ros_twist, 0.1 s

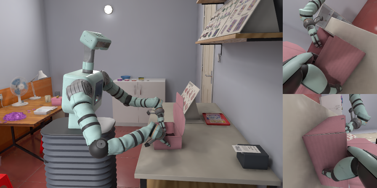R 525 -123 33, 60 14 -79, -1 99 16, 7, tips 15 38 104, 18 56 105, 4 58 104. L 500 109 29, 25 -11 -96, -8 99 -13, 40, tips 13 -17 104, 18 -71 105, 3 -69 105. Base. Camera 433 -1316 573, -5 98 -20, 100 5 -2

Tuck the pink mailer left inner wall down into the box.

right_twist: {linear: {x: 0.000, y: 0.000, z: 0.000}, angular: {x: 0.00, y: 0.00, z: 0.00}}
right_gripper: {position: 0.000}
right_thumb: {thumb_x: 0.000, thumb_y: 0.000, thumb_z: 0.000}
right_index: {index_x: 0.000, index_y: 0.000, index_z: 0.000}
right_middle: {middle_x: 0.000, middle_y: 0.000, middle_z: 0.000}
left_twist: {linear: {x: 0.000, y: 0.005, z: 0.002}, angular: {x: 0.32, y: -0.04, z: 0.00}}
left_gripper: {position: 0.039}
left_thumb: {thumb_x: 0.000, thumb_y: -0.010, thumb_z: 0.000}
left_index: {index_x: 0.000, index_y: 0.000, index_z: 0.000}
left_middle: {middle_x: 0.000, middle_y: 0.000, middle_z: 0.000}
cmd_vel: {linear: {x: 0.000, y: 0.000}, angular: {z: 0.00}}
